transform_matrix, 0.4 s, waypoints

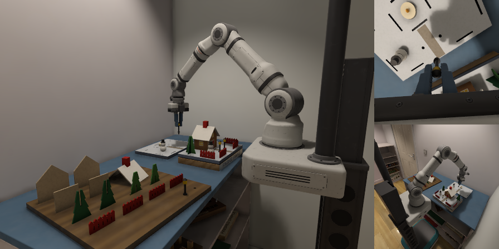R 620 -183 158, 0 0 -100, -52 -85 0, 14. Base. Camera -17 958 387, 45 -88 -17, -89 -45 0
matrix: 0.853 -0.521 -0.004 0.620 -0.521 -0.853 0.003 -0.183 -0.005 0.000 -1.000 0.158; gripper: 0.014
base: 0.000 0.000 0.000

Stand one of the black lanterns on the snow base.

matrix: 0.847 -0.532 0.001 0.642 -0.532 -0.847 -0.004 -0.211 0.003 0.003 -1.000 0.091; gripper: 0.000
